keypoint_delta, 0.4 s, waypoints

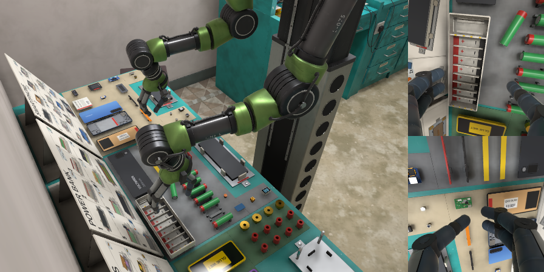R -178 767 994, -18 98 -9, -80 -20 -56, 16, tips 0 -17 145, 12 16 147, -12 16 147. L -78 773 596, -13 99 -6, 81 14 57, 92, tips 0 55 145, 12 -54 146, -12 -54 146. Base. Camera 1670, 1 67 74, 100 -2 0

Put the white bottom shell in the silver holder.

R503499504503501501496499496t500500500i500500500m500500500 L503498504496500496503500501t500500500i500500500m500500500 B541512500
